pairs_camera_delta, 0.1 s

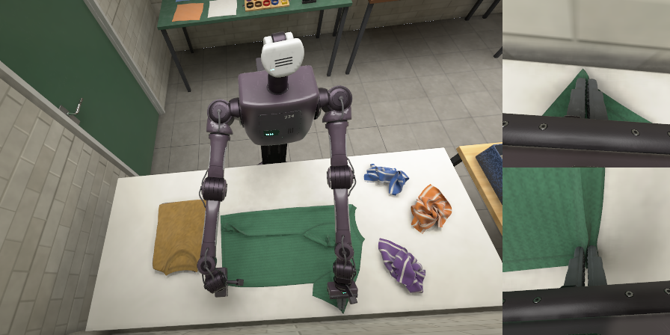R -119 530 1091, 9 45 89, 6 89 -45, 4. L 383 591 1010, 10 92 38, -99 9 5, 3. Base. Camera 2014, -9 -45 -89

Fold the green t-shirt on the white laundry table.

R: position x=+0 y=+1 z=+1 rotation rx=+0.0 ry=+0.0 rz=+0.1 grip=-4 | L: position x=+1 y=+0 z=+6 rotation rx=+0.5 ry=-0.1 rz=-0.1 grip=-3 | base forward=+0 left=+0 turn_left=+0.0
